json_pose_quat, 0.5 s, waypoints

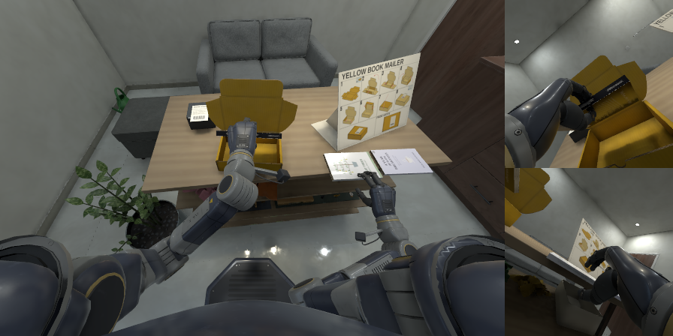R 420 -402 11, 86 3 -50, 50 1 86, 48, tips 15 16 125, 24 78 125, 7 78 125, -10 41 66, -22 39 59. L 501 7 176, 74 -3 -67, -67 3 -74, 10, tips 16 -37 122, 25 -62 125, 6 -62 124, -10 -43 56, -22 -42 51. Base. Head 0 54. Camera 105 -1 553, 58 0 -81, 0 -100 0
{"right": {"position": [0.420, -0.402, 0.011], "rotation": [0.344, 0.603, 0.623, 0.359], "gripper": 0.048, "thumb": [0.015, 0.016, 0.125], "index": [0.024, 0.078, 0.125], "middle": [0.007, 0.078, 0.125], "ring": [-0.010, 0.041, 0.066], "little": [-0.022, 0.039, 0.059]}, "left": {"position": [0.501, 0.007, 0.176], "rotation": [0.282, -0.633, 0.660, -0.291], "gripper": 0.010, "thumb": [0.016, -0.037, 0.122], "index": [0.025, -0.062, 0.125], "middle": [0.006, -0.062, 0.124], "ring": [-0.010, -0.043, 0.056], "little": [-0.022, -0.042, 0.051]}, "base": [0.000, 0.000, 0.000], "head": [0.000, 0.951]}

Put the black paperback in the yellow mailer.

{"right": {"ring": [-0.010, 0.041, 0.065]}, "left": {"position": [0.546, 0.005, 0.103], "rotation": [0.242, -0.655, 0.671, -0.250], "gripper": 0.001, "thumb": [0.019, -0.065, 0.109], "index": [0.021, -0.045, 0.118], "middle": [0.005, -0.046, 0.116], "ring": [-0.011, -0.042, 0.056]}}
